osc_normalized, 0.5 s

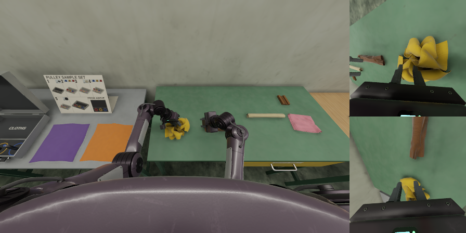R 501 -176 1012, 46 25 -85, -87 -8 -49, 32. L 516 -19 961, -2 -50 -87, 23 84 -49, 27. Base. Head 0 56. Camera 127 -1 1643, 56 0 -83, 0 -100 0

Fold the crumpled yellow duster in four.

[-0.014, -0.042, -0.007, 0.003, -0.011, 0.035, 0.37, -0.026, -0.149, -0.035, -0.133, 0.167, 0.304, 0.57, 0.000, 0.000, 0.000, 0.000, 0.000]
